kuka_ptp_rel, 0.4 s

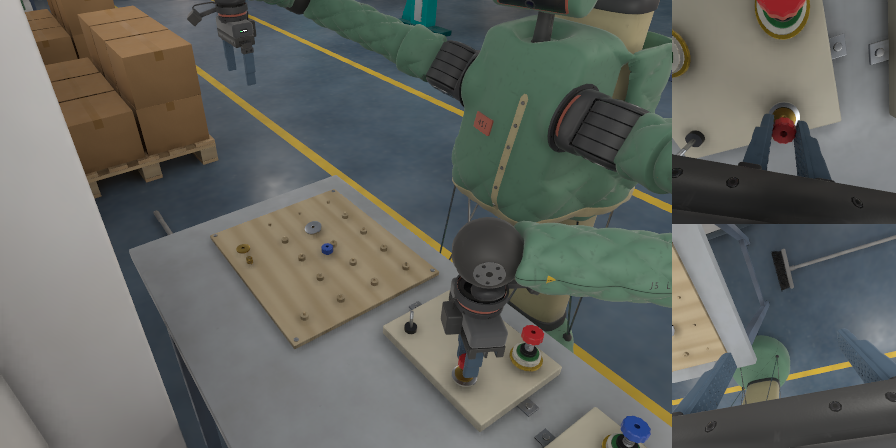R joints 125 64 -100 112 -68 104 -131, 645 -367 1091, 0 0 -100, 0 -100 0, 110. L joints 118 73 -113 117 99 -90 -165, 646 441 886, -1 0 -100, 46 89 0, 23. Torso joints 465. Camera 1048 765 1497, -40 -70 -59, -86 52 -3

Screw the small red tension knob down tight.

L: PTP_REL {A1 0.02, A2 0.05, A3 0.02, A4 0.17, A5 -0.33, A6 0.05, A7 -0.24}
L: GRIP(38.4)
